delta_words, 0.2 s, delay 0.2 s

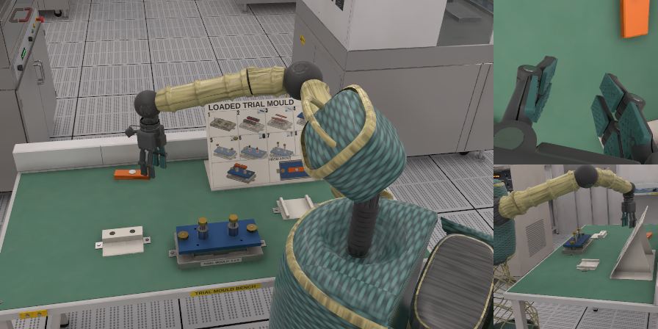R -279 1010 1472, 1 100 -2, 44 2 90, 54. Base. Camera 1122, 2 56 83, 100 -3 0

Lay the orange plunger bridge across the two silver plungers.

R left 69 down 25 away 66 tipaway 1 ccw 19 tipleft 1 B500500500
